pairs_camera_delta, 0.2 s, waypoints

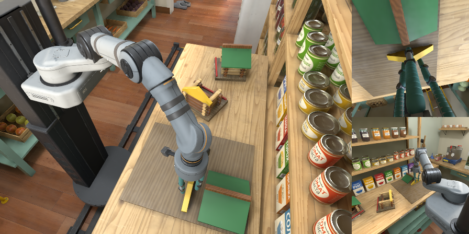R 46 243 785, 0 64 77, 24 74 -63, 45. Base. Camera 814, -1 -65 -76

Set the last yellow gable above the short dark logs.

position x=+0 y=+1 z=+1 rotation rx=-0.1 ry=+0.0 rz=-0.1
